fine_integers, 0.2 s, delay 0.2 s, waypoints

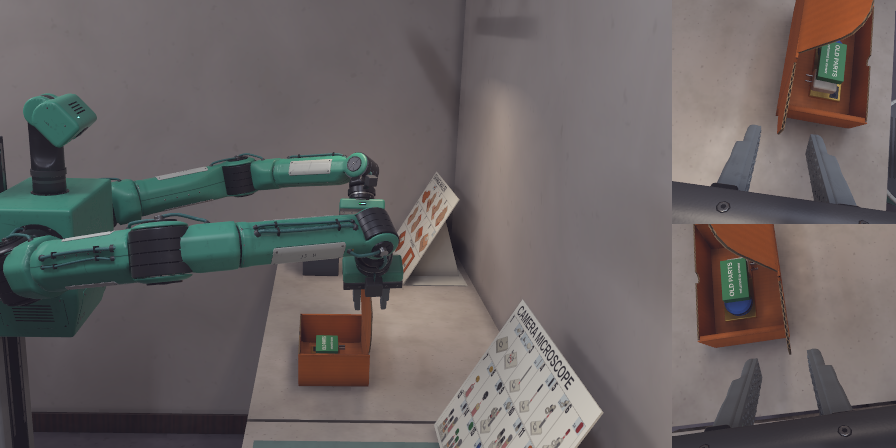R 753 -255 219, 2 55 -84, 100 2 4, 40. L 759 118 220, -1 -55 -83, -100 -1 1, 40. Base. Camera 637 -1675 757, 3 97 -26, 100 -3 2
75322,-25464,21923,-18772,-19325,-5987,4022,75850,11808,21968,18962,-18728,5582,3986,0,0,0

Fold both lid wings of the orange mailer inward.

76293,-23372,18222,-19087,-18885,-5776,4022,75988,9958,18237,18953,-18714,5576,3986,27,16,3
